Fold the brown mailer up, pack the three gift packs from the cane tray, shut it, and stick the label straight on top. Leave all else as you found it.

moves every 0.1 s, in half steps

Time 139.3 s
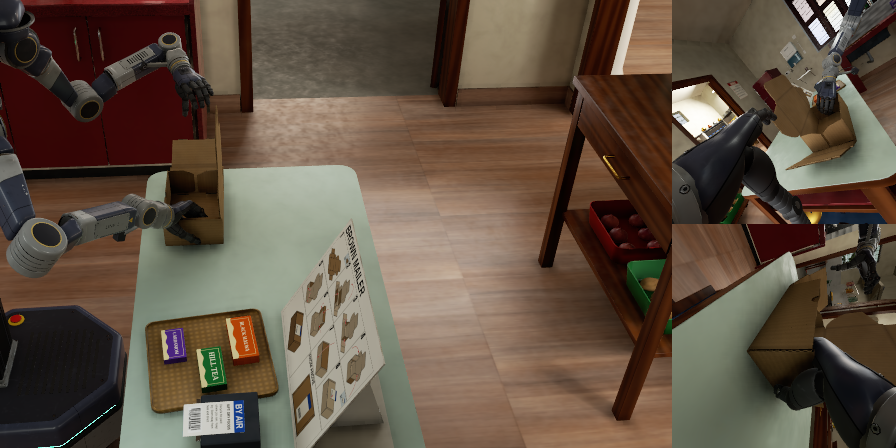C537 R421824657560580508491497600006t514535624i521555624m504556625r488556622l473557609e361759562 L407792755526582449463558573096t515531612i521375612m504374612r487371607l469376584e330787758

Lt500480513i500519513m500515512r500515512l502512513
Lt502485508i500513508m500516510r500515511l502515514
Lt500491504i500509504m500512506
Lr500509505
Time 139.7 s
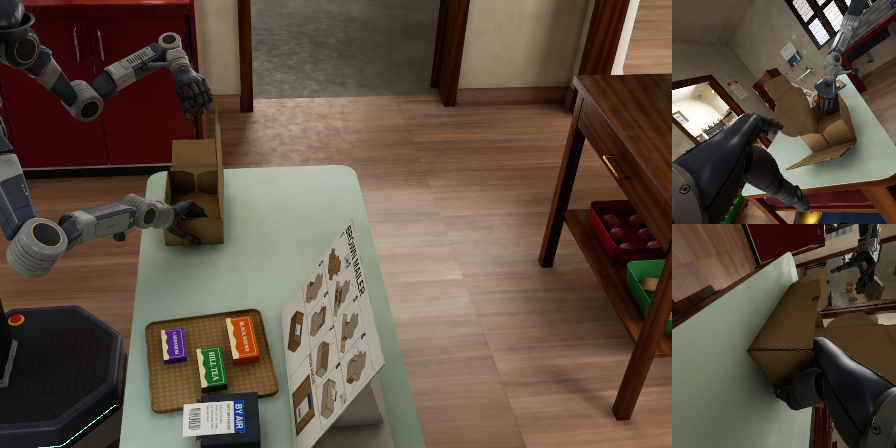C537 R421824657560580508491497600006t514535624i521555624m504556625r488556622l473557609e361759562 L407792755526582449463558573096t516513623i521394624m504392624r487388620l471391599e330787758

Ll500504503
L498506501499500498500t500495502i500503501m500506501r500508501l501507505
L494532512493500490500t500488501i500511500m500513500r500513500l501512507
L489558525486500483500t500488501i500510500m500513500r500511500
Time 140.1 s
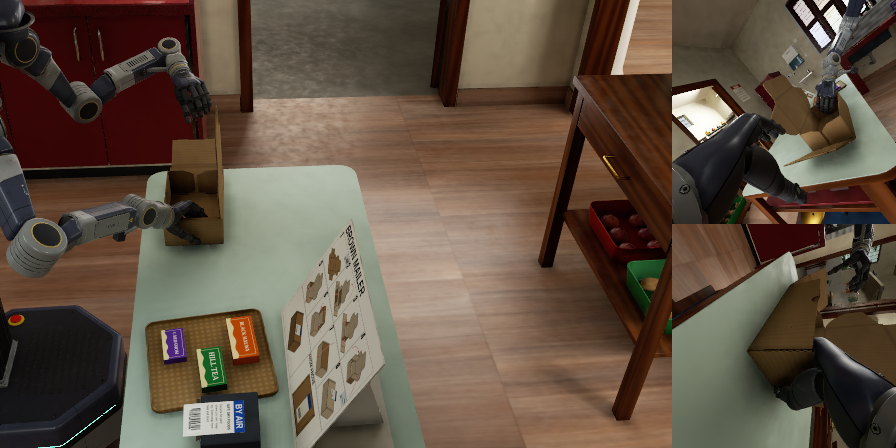C537 R421824657560580508491497600006t514535624i521555624m504556625r488556622l473557609e361759562 L406796757530578446466562570084t515504625i521405626m504403625r487402622l472401605e329787758

L487570529482498481500t500488500i500509499m500512500r500512500l500508504
L485572528482498481500t500495500i500502499m500505500r500505500l500504502
L488572521483500483500t500495500i500504500m500505500r500505500l500504502
L490572510484500484500t500495500i500502500m500501500r500503500l500504502
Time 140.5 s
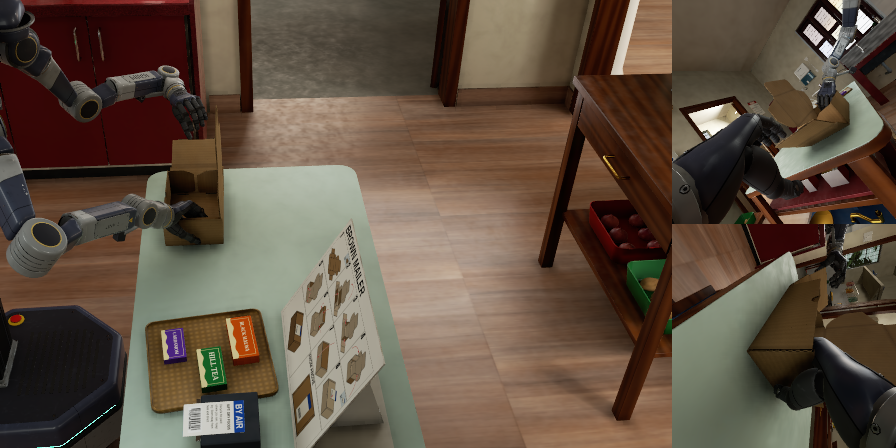C537 R421824657560580508491497600006t514535624i521555624m504556625r488556622l473557609e361759562 L403812762541564435475576560069t515495624i521411625m504411625r487410622l472407608e329787758

L493568493483500487500t500498500i500502500m500502500l500502501
L496560478486502490500t500496500i500503500l501502501
L500538463490502493500t500501500i500501500
L503514453493502497500t500501500
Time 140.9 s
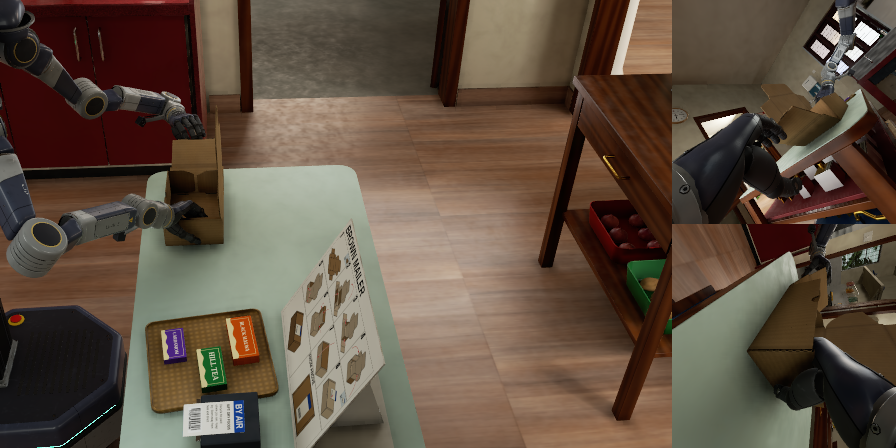C537 R421824657560580508491497600006t514535624i521555624m504556625r488556622l473557609e361759562 L403822755545554429482584552064t515493624i521414625m504413625r487412622l473410609e333785759

L507500451496500498500
L509490454497502500500i500499500
L508478460
L509466464500504500500
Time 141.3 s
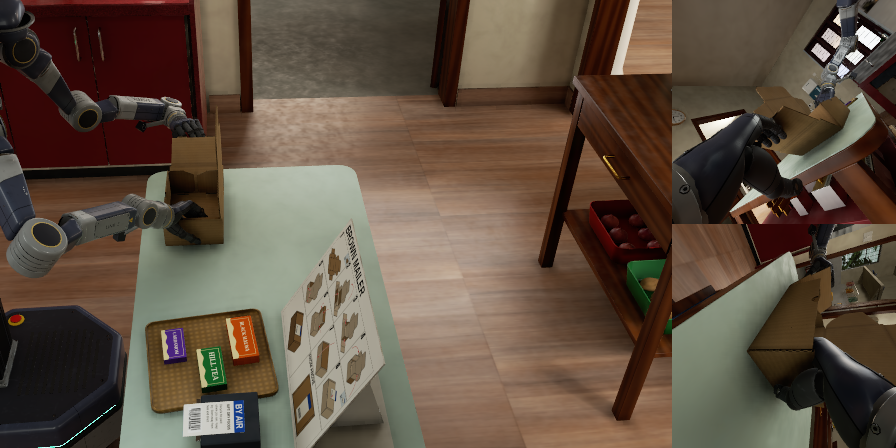C537 R421824657560580508491497600006t514535624i521555624m504556625r488556622l473557609e361759562 L405819746544553427483584551066t515494624i521413625m504413625r487412622l473410609e330791751

L508462463503504500500
L509464457504504502500e481518477
L511470450503504500500
L512474447500506500500
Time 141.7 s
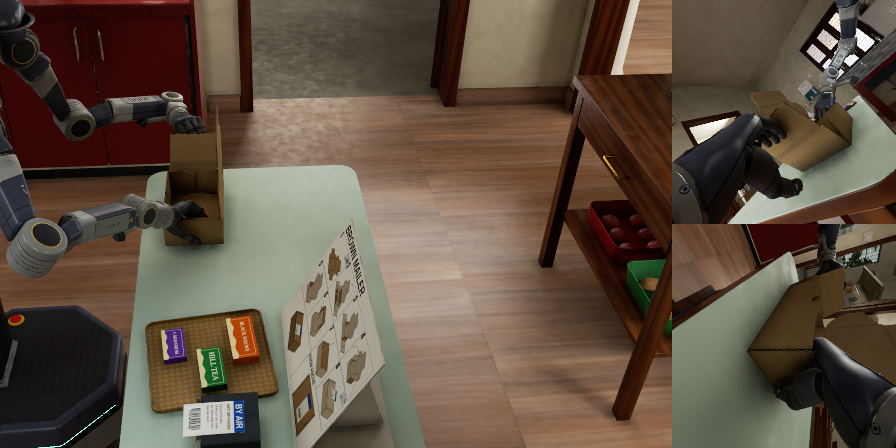C537 R421824657560580508491497600006t514535624i521555624m504556625r488556622l473557609e361759562 L408811736541555427484583554066t515494624i521413625m504413625r487412622l473410609e326795745

L511476443497510500500
L511478443496512498500
L510486446499510498500
L510490449499510498500
